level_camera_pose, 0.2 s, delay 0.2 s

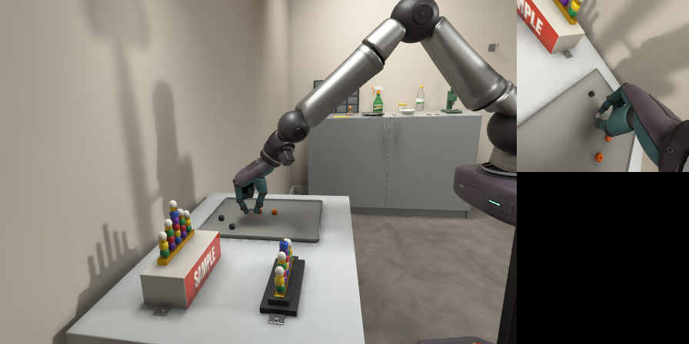R -34 321 830, 0 99 16, -100 1 -3, 3, tips 15 33 124, 16 58 126, 6 44 64, -10 42 58, -22 41 52. Base. Camera 365, -1 26 97, 100 5 0
R492580458500599516400501497003t500500500i500500500m500500500r500500500l500500500 B500500500

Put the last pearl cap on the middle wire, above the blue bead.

R491581458501598481400500495000t501512496i502488496m500501499r500501499
